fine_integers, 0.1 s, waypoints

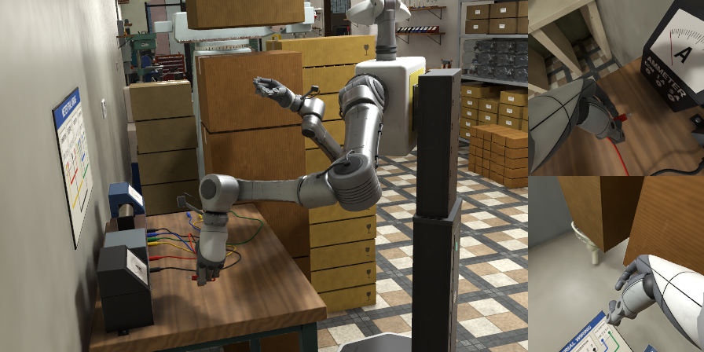R 500 22 460, 39 90 21, 78 -44 45, 12, tips 16 31 122, 18 71 124, 7 47 80, -11 43 71. L 357 678 54, 43 -18 -89, 53 -75 41, 0, tips 18 -39 122, 19 -62 123, 7 -48 68, -11 -47 60. Base. Camera -372 1701 656, 44 -86 -27, -89 -44 -6
50003,2155,45970,-11563,-12407,-19868,1154,1644,3103,12244,1812,7078,12361,674,4677,8001,-1062,4344,7147,35688,67770,5443,26226,9075,5117,0,1783,-3931,12203,1890,-6179,12340,699,-4847,6774,-1078,-4716,5986,0,0,0

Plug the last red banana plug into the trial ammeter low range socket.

50000,2135,45963,-11547,-12372,-19883,1252,1671,3061,12226,1812,7049,12351,667,4707,7954,-1064,4345,7203,36784,71392,4219,25724,10472,5377,75,1883,-5031,11803,2089,-5278,11844,699,-4825,6770,-1077,-4722,5985,-13,-11,-5
